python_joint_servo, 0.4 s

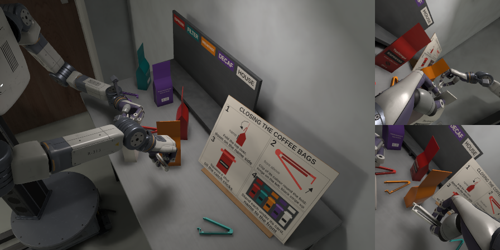R joints 91 41 -108 85 85 -38 5, 646 -171 144, 2 -8 -100, 74 67 -4, 15, tips 15 30 125, 24 60 126, 6 58 126, -10 42 58, -21 41 53. L joints 6 21 -29 99 113 -22 3, 508 -8 154, 1 -100 9, -100 -1 0, 0, tips 17 -31 124, 18 -47 124, 6 -44 68, -10 -41 61, -21 -40 55. Torso joints 716. Base. Camera 745 -743 891, -2 71 -71, 100 4 1
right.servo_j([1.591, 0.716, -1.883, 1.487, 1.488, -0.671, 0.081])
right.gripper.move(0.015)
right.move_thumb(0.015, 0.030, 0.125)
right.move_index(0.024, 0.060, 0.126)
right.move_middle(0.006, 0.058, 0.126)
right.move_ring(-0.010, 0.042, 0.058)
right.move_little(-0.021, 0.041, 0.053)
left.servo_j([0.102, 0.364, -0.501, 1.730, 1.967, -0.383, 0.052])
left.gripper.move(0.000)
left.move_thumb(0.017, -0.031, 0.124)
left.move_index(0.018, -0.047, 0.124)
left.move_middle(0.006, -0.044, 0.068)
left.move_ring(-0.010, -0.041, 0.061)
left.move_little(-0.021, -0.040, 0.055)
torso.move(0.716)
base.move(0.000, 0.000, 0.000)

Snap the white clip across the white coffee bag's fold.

right.servo_j([1.603, 0.769, -1.775, 1.607, 1.824, -0.819, -0.604])
right.gripper.move(0.000)
right.move_thumb(0.015, 0.038, 0.123)
right.move_index(0.023, 0.056, 0.125)
right.move_middle(0.006, 0.054, 0.125)
right.move_little(-0.021, 0.040, 0.054)
left.servo_j([0.102, 0.364, -0.505, 1.719, 1.988, -0.383, 0.028])
left.move_thumb(0.016, -0.036, 0.123)
left.move_index(0.018, -0.042, 0.122)
left.move_middle(0.006, -0.045, 0.066)
left.move_ring(-0.010, -0.042, 0.059)
left.move_little(-0.021, -0.040, 0.054)
